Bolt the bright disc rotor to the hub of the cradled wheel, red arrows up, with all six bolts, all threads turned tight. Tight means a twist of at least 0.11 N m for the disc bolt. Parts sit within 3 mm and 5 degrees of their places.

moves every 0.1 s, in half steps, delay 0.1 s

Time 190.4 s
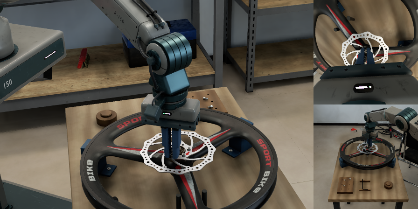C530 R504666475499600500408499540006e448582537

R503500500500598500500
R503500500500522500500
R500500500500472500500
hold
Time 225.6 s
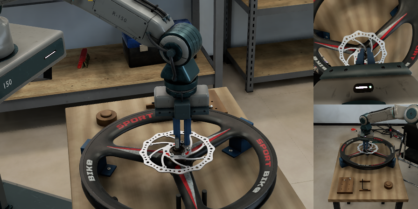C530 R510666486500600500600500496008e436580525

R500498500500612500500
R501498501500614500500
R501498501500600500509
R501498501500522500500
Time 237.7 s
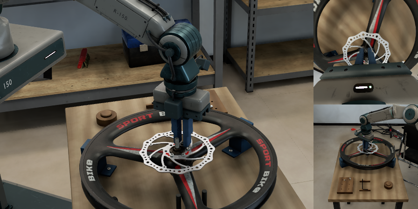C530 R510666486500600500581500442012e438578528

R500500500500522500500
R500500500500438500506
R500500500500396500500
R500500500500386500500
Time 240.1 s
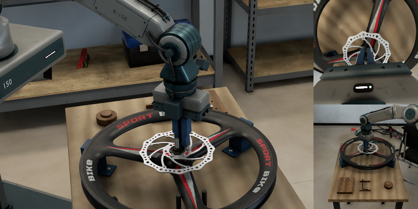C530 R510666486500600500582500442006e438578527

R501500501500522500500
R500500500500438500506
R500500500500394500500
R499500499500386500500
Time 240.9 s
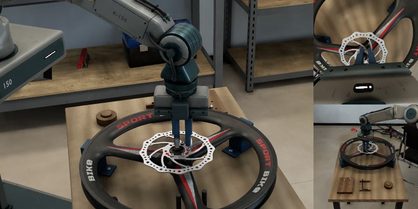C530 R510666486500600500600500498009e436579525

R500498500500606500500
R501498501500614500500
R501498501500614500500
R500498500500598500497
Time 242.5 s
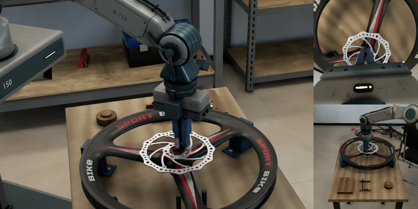C530 R510666486500600500581500442007e438578527

R500500500500522500500
R500500500500438500506
R500500500500394500500
R499500499500386500500
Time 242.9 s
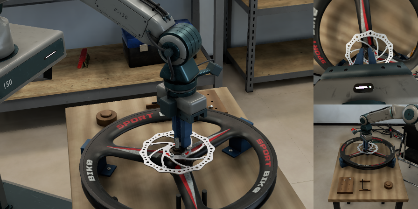C530 R510666486500600500569500427012e438578528

R499500501500388500500
R500500500500394500500
R500500500500432500500
R500500500500474500500
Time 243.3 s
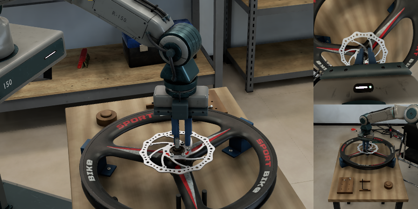C530 R510666486500600500600500499012e436580524

hold
hold
R500500500500546500496
R500500500500592500487
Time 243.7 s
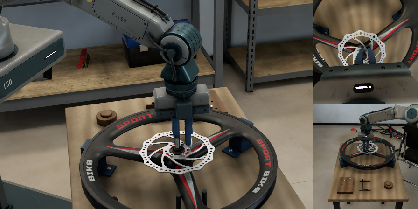C530 R510666486500600500599500511012e435580524

R500498500500614500500
R500498500500614500500
R500498500500614500500
R500498500500598500497
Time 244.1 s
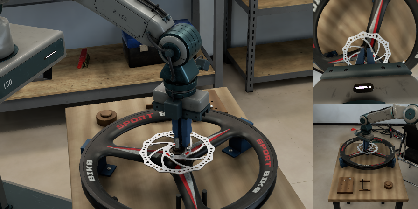C530 R510666486500600500581500441007e438578527

R500498500500522500500
R500498500500438500505
R500498500500396500500
R500500500500386500500
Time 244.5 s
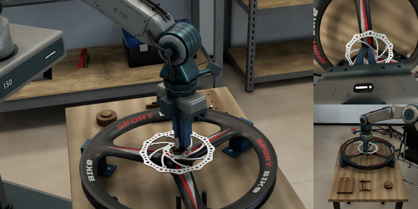C530 R510666486501600500569500427012e438578528

R500502500500386500500
R499500499500402500497
R500500500500478500500
R500500500500562500492
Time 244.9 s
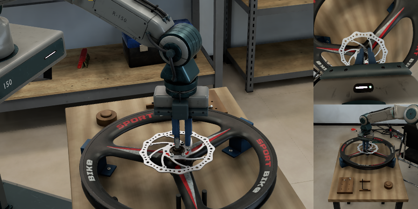C530 R510666486500600500600500497008e436580525

R501500501500604500500
R501500501500612500500
R501500501500614500500
R501500501499600501497
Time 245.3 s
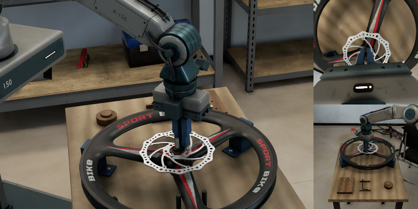C530 R510666486500600500581500442007e438578527

R501500501500522500500
R500500500500438500506
R500500500500394500500
R500500500500386500500
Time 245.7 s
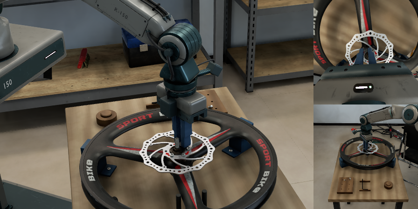C530 R510666486500600500568500427013e439578529

R500500500500386500500e481512476
R499500499500402500496
R499498499500478500500
R500500500500562500492
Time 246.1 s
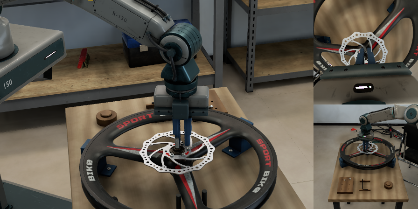C530 R510666486500600500600500497008e436580524

R501500501500604500500
R501500501500614500500
R501500501500614500500
R500500500500598500500
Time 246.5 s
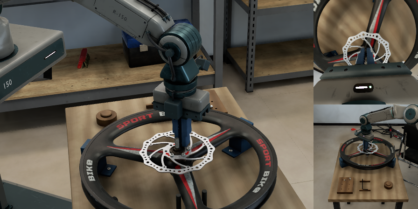C530 R510666486500600500581500442006e438578527

R500500500500522500500
R500500500500440500510
R500500500500396500506
R500500500500386500500
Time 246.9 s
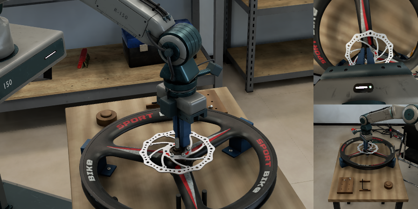C530 R510666486500600500568500427014e438578528

R499500501500386500500
R499500499500402500497
R500498500500478500500
R500500500500562500492
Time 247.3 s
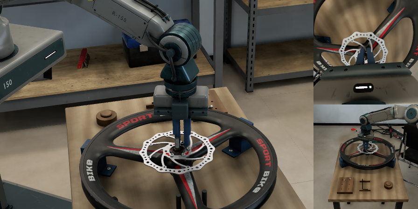C530 R510666486500600500600500497008e436580525

R501500501500604500500
R501500501500612500500
R501500501500614500500
R500500500500600500500
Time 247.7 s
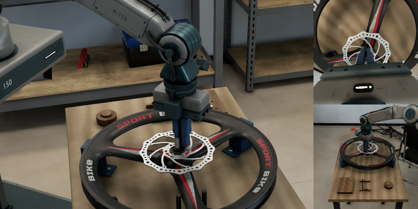C530 R510666486500600500581500442006e438578527

R500500500500522500500
R500500500500438500510
R500500500500396500506
R500500500500388500500
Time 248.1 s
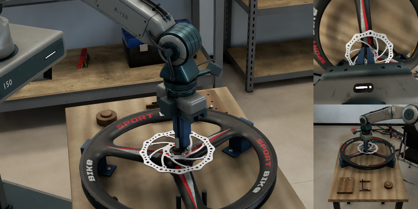C530 R510666486500600500569500427016e438578528

R500500500500386500500
R499500499500400500497
R500498500500478500500
R500498500500562500492
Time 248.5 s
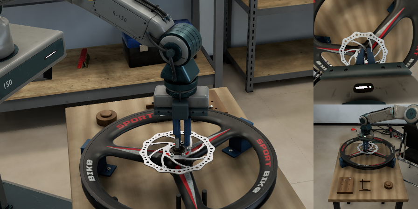C530 R510666486500600500600500497008e436579525

R501500501500604500500
R501500501500612500500
R501500501500614500500
R501500501500600500500
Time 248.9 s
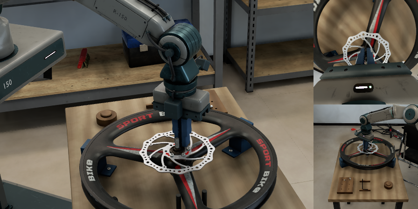C530 R510666486500600500581500442006e438578527

R500500500500522500500
R500500500500438500510
R500500500500396500506
R500500500500388500500e481510476
